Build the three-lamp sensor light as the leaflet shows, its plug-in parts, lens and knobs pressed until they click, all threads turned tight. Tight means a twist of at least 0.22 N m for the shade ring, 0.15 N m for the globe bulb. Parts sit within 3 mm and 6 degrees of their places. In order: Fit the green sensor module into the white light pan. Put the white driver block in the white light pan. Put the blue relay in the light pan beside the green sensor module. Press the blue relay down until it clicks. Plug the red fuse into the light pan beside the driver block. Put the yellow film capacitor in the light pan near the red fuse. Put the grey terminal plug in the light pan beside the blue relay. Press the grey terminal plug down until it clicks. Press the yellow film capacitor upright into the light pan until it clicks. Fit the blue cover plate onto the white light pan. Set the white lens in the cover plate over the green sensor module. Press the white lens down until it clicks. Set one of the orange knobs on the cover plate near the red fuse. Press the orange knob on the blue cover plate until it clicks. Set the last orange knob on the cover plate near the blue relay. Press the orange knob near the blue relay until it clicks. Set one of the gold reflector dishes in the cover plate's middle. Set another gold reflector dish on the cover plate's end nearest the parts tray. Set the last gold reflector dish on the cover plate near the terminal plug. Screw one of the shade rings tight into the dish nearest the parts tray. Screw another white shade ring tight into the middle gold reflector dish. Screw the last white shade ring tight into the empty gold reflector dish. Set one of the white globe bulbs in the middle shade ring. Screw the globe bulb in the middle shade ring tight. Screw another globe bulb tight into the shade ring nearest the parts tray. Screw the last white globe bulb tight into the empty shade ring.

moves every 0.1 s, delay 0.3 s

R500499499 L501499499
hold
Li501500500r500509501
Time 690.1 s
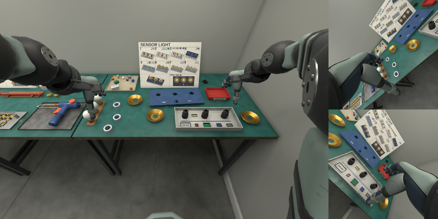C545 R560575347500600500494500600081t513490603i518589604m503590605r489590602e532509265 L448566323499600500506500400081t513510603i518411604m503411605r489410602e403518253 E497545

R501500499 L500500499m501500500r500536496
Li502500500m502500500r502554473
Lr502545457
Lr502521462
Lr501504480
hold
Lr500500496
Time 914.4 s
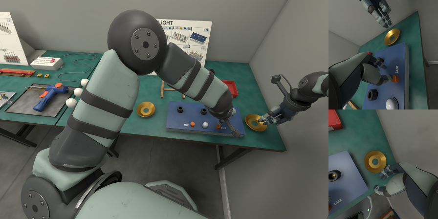C554 R597611318445583489581556513026t512520604i520559605m506558605r492534555e564520267 L560621322500600500421500439012t513477605i513442606m506463562r491466555e487527302 E522554

Lt500500499
Lt500499500
hold
L499499499
L500498500
L500502500
L500507499
L499511499
L498515499
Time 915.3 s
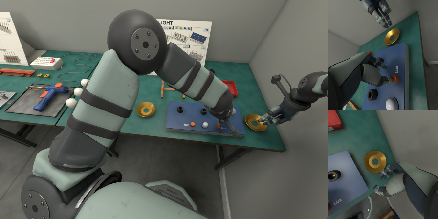C554 R597611318445583489581556513026t512520604i520559605m506558605r492534555e564520267 L560621323500600500421500438014t513479605i513442606m506463562r491466555e487526302 E522554

L498518500
L498520500
L498520499
Lt501500501
L497513499
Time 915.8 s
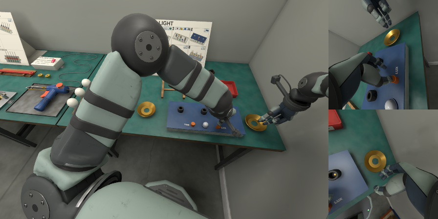C554 R598611318445583489582556514026t512520604i520559605m506558605r492534555e565520269 L562622324501600500421501438014t512479604i513442606m506463562r491466555e489528303 E522554

L497502499t502500501
L498498499
L499497498
hold
L498498498t500499500
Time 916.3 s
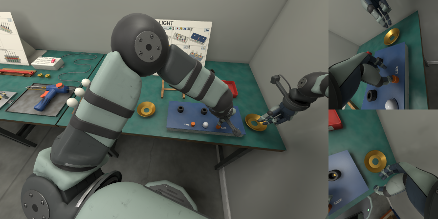C554 R598612318445583489581556513026t512520604i520559605m506558605r492534555e565521268 L561621323499600499421499439014t513479604i513442606m506463562r491466555e488527303 E522554

hold
Lt499500500
L499498500
L499491499
L499482499
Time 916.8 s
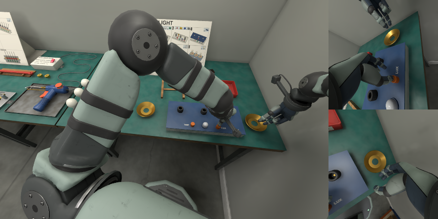C554 R597611318445583489581556513026t512520604i520559605m506558605r492534555e564520267 L561621323500600500421500439014t513479605i513442606m506463562r491466555e488527302 E522554

L499477499
L499477499
L499486500
L499495500
hold
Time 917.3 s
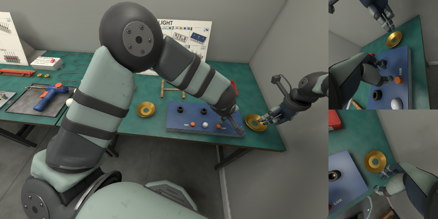C554 R597611318445583489581556513026t512520604i520559605m506558605r492534555e564520267 L561615323500600500421500438014t513480605i513442606m506463562r491466555e485523300 E522554

hold
Li500499500
Lt500504501i500494501m499500505
Lt500514501i501484501m499498520
Lt500524500i504476500m497474538
Lt500526498i504477498m499454537
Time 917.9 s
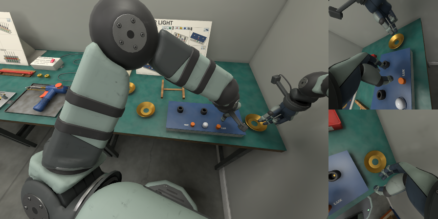C554 R597611318445583489581556513026t512520604i520559605m506558605r492534555e564520267 L561611323500600500421500438014t513480605i513442606m506463562r491466555e484522299 E522554

Lt500519497i506484497m500453522
Lm503468506
Li503497499m502486500
hold
hold
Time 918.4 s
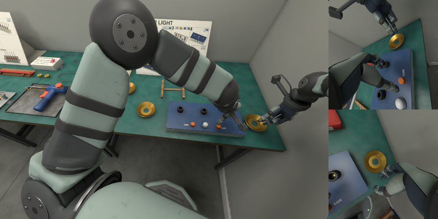C554 R597611318445583489581556513026t512520604i520559605m506558605r492534555e564520267 L561611323500600500421500438075t513507604i517414605m503425605r491466555e484522299 E522554

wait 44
L497499500t500498501i500501500
L487501507499501502500t500491502i500504501m500503500e491502510
L476503516498501504500t500488501i500507500m500507499
L466505524497502505500t500487501i500507500m500510500
L460505528496503507500t500490500i500506499m500511500
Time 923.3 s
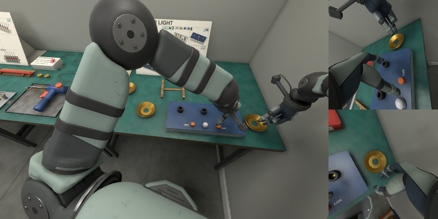C554 R597611318445583489581556513026t512520604i520559605m506558605r492534555e564520267 L560611323500600500421500438081t512510603i520413605m505411606r491466555e484522299 E522554

L456506529496503508500t500490500i500507499m500511500
L456506529496503507500t500489500i501509500m500511500
L456506529496503507500t500489500i501510500m500511500
L457506529496503507500t500490500i500511500m500511500
L457506529496503508500t500491500i500511500m500511500
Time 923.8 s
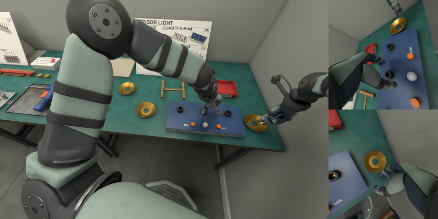C554 R597612317445583489581556513026t512520604i520559605m506558605r492534555e564520267 L543614335489599494419488442057t513494605i519425606m505424605r491466555e472522306 E522554

L458506529496503508500t500490500i500511500m500511500
L458506529496503508500t500496500i500506500m500505500
L458506529496503507500t500496500i500506500m500505500
L457505529496503507500t501493498i499505499m500504499
L456506530496503508500t502477491i498513496m500512495r500500498
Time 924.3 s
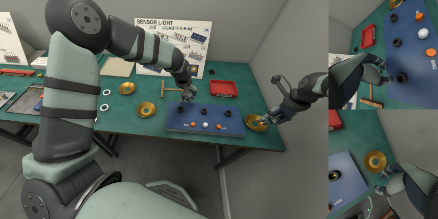C554 R597612317445583489581556513026t512520604i520559605m506558605r492534555e564520267 L520617350476596487419473448025t512479605i520441606m505441605r491466555e462524312 E522554

L458506529496503508500t500499500i500501500m500502500r501500500
L458506529496503508500t499506502r500500501
L458506528496503508500r500500501
L457506528496503508500m500498501
L458506528496503507500t500502500
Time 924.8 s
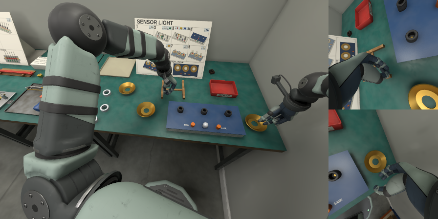C554 R597611317445583489582556513026t512520604i520559605m506558605r492534555e564520267 L497621366462591481421458456000t514463601i519453604m505451603r492466555e458529316 E522554

L458506528496503507500
L459506527496503507500
L461506526497503507500
L467505522497503506500
L475503516498502505500
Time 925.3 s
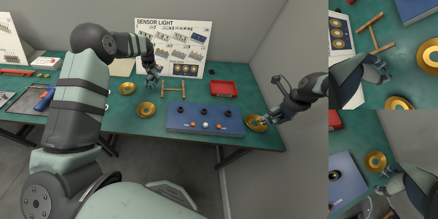C554 R597611317445583489582556513026t512520604i520559605m506558605r492534555e564520267 L474624381450583477425444464015t512474605i520447606m505447605r492466556e459539322 E522554

L486501508
hold
hold
hold
hold
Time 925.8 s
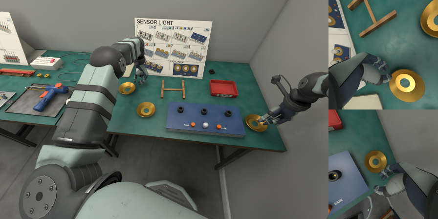C554 R597611317445583489582556513026t512520604i520559605m506558605r492534555e564520267 L459626391441577474429436470015t512475604i520447606m505447605r492466556e459554328 E522554

hold
hold
L501499497
hold
hold
hold
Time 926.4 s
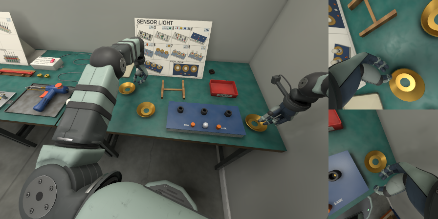C554 R597611317445583489582556513026t512520604i520559605m506558605r492534555e564520267 L459626392441577475429436470015t512475604i520447606m505447605r492466556e459554328 E522554

L494505496500500501500
L488510493500501501500
L486511492
L489508493
L494504496
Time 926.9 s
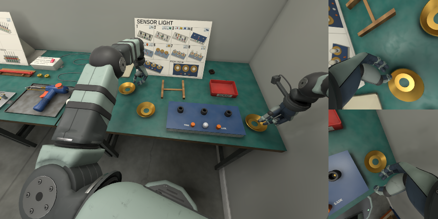C554 R597611317445583489582556513026t512520604i520559605m506558605r492534555e564520267 L458628391441576475430435470015t512475604i520447606m505447605r492466556e459553328 E522554

L498500498
hold
L500499498
Lt500498500i500503500m500502500
Lt500495500i500506500m500505500
Lm500505500
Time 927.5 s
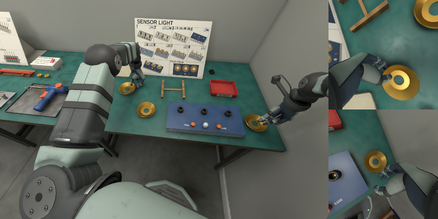C554 R597611317445583489582556513026t512520604i520559605m506558605r492534555e564520267 L454631389440576475430435470015t512475604i520447606m505447605r492466556e457552327 E522554

Lt500495500i500507500m500505500
Lt500495500i500507500m500505500
Lm500505500
L500497498t500495500m500505500
L500485498500499500500t501492497i498506498m500503498
L502473498500497500500t503478490i497510495m499508494r500500498
